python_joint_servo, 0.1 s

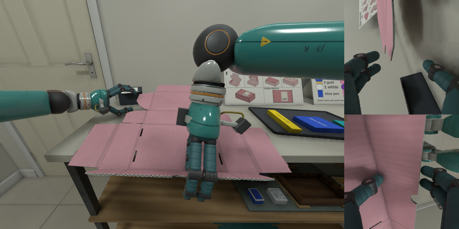R joints 73 39 -65 102 -93 88 76, 369 -39 838, -25 14 -96, -97 2 26, 59, tips 0 -39 145, 12 38 146, -12 38 147. L joints 57 42 -44 51 -28 38 67, 698 175 886, 61 -77 -18, 9 29 -95, 69, tips 0 44 146, 12 -43 147, -12 -43 147. Torso joints 469. Base. Head 0 25. Camera 199 0 1052, 91 0 -42, 0 -100 0
right.servo_j([1.269, 0.675, -1.129, 1.775, -1.631, 1.529, 1.334])
right.gripper.move(0.059)
right.move_thumb(0.000, -0.039, 0.145)
right.move_index(0.012, 0.038, 0.146)
right.move_middle(-0.012, 0.038, 0.147)
left.servo_j([0.988, 0.735, -0.761, 0.892, -0.482, 0.663, 1.171])
left.gripper.move(0.069)
left.move_thumb(0.000, 0.044, 0.146)
left.move_index(0.012, -0.043, 0.147)
left.move_middle(-0.012, -0.043, 0.147)
torso.move(0.469)
base.move(0.000, 0.000, 0.000)
head.move(-0.001, 0.435)

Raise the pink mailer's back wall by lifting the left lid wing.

right.servo_j([1.268, 0.674, -1.130, 1.772, -1.630, 1.529, 1.333])
right.gripper.move(0.061)
right.move_thumb(0.000, -0.040, 0.146)
left.servo_j([0.990, 0.734, -0.764, 0.897, -0.485, 0.656, 1.171])
left.gripper.move(0.060)
left.move_thumb(0.000, 0.036, 0.146)
left.move_index(0.012, -0.035, 0.147)
left.move_middle(-0.012, -0.035, 0.147)
